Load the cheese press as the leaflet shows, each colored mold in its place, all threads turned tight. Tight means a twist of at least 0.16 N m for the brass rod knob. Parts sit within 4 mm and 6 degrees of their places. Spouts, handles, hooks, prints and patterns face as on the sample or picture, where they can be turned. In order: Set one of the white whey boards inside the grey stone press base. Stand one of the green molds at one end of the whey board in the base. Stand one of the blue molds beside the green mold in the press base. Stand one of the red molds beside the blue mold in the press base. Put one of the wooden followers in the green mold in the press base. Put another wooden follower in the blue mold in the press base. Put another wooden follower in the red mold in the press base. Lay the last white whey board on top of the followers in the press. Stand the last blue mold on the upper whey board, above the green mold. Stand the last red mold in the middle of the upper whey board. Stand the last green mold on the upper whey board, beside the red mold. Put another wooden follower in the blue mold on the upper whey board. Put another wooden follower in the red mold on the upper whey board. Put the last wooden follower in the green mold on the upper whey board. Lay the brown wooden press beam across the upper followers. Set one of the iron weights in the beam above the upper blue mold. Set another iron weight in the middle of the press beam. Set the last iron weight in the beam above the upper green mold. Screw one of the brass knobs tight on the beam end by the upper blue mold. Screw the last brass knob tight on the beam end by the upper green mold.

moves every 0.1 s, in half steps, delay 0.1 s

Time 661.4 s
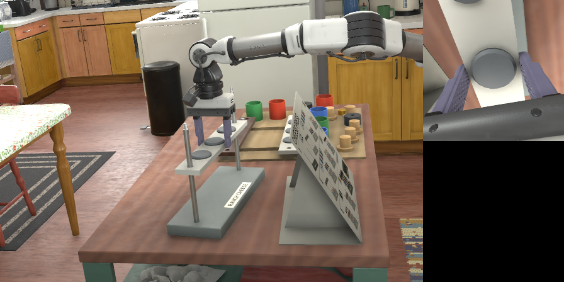C518 R491623606501600501406500535060e576553578

R502588499
R501586498
R499578498
R500568500
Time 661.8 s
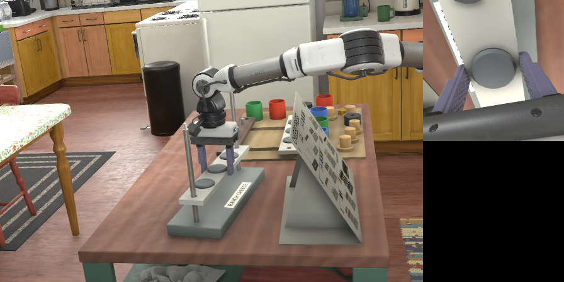C518 R491641606501600501406500535060e575562576

R501550502
R500534500
R500520500
R500512500
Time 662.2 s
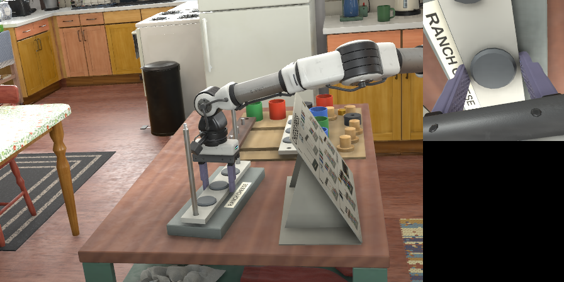C518 R491650606501600502406500535060e573568576

hold
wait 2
R500500500500502500518
hold
hold
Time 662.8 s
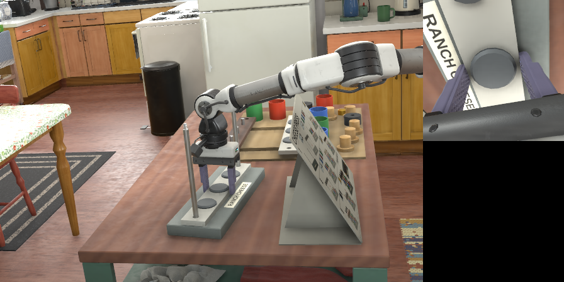C518 R491652606501600501406500535060e573569576

hold
hold
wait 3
R500494500
R500482500
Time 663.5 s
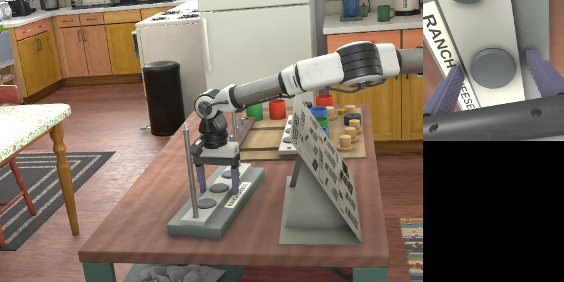C518 R491652606501600501407500535078e573569576

R500460500
R502434501
R503406503500498500500
R507382504
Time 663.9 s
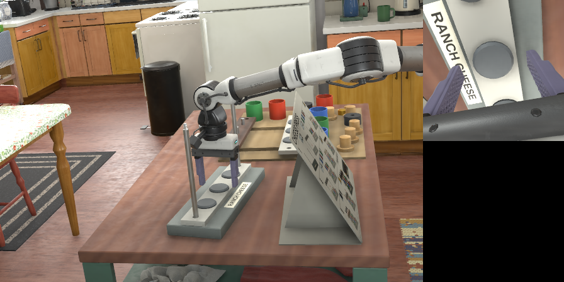C518 R491644606501600501407500536078e574565576

R510364508500498500500
R516358514
R525362522500498500500e518456499
R535366530500496500500e519468493
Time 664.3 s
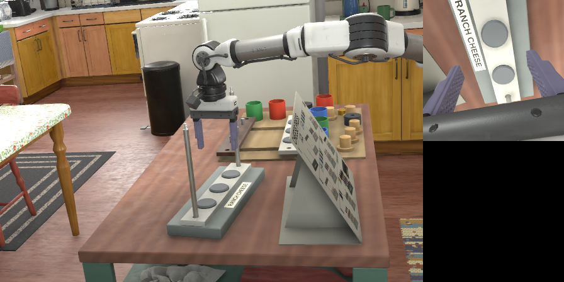C518 R493619607500600501406500534078e578553576

R548378541e518476489
R563392555499496498500e523464494
R580422572e524476487
R593454584499496498500e522484484
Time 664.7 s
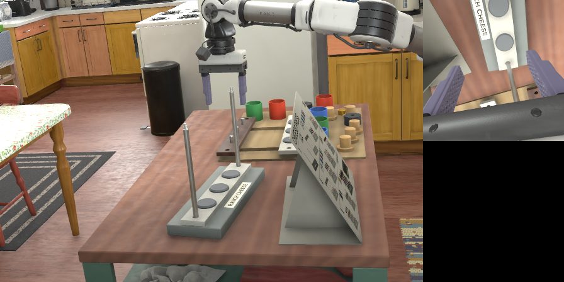C518 R502593615500600501405500532078e582546575

R601486591e518496481
R603508596501496498500e506510484
R602518601502496499500e496512495
R597524606502496499500e490506509
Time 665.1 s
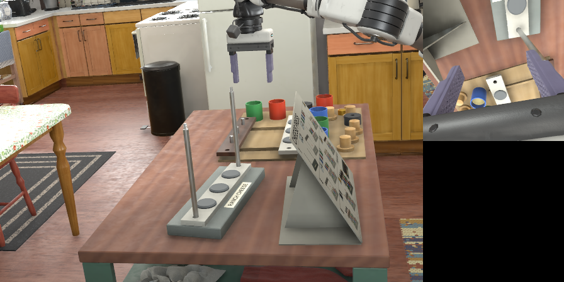C518 R522587632500600500405500530078e586544571

R595524611501496498500e475516521
R591522614501496498500e464516537
R586522618501496498500
R583522621500496500500e458504565
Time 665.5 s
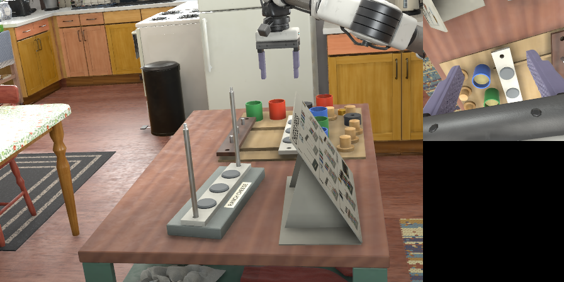C518 R541591654500600500404500527078e582546575

R577522622500496500500e449516578
R571522624502496499500e450512592
R567528625e458504598
R565538623502498499500e456524605
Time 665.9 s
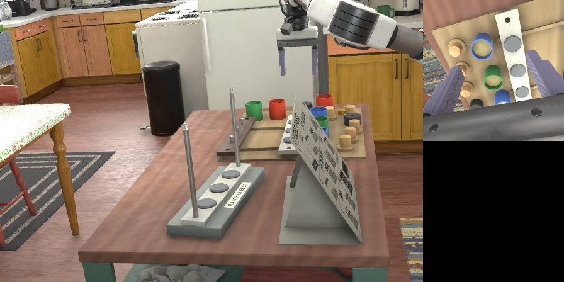C518 R556595678500600499403500524078e573548590

R558556615502498499500e458542605
R551580602e465548599
R541600582500498500500e475542582
R531616562
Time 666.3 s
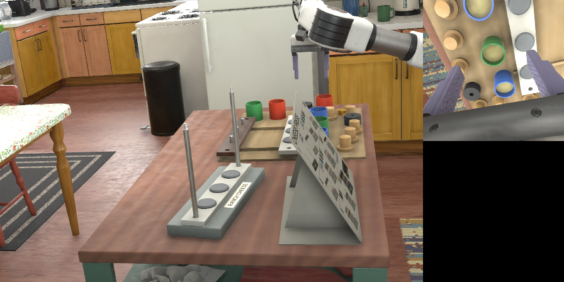C518 R568606701500600500403501523078e565554611

R519618540
R508608523
R503582510
R501554502
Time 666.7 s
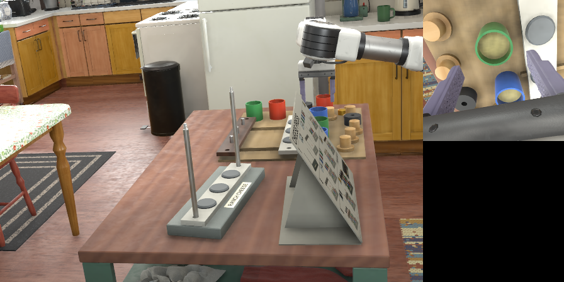C518 R574629710501600499403501522078e561563622

R500528500
hold
R500502500
hold
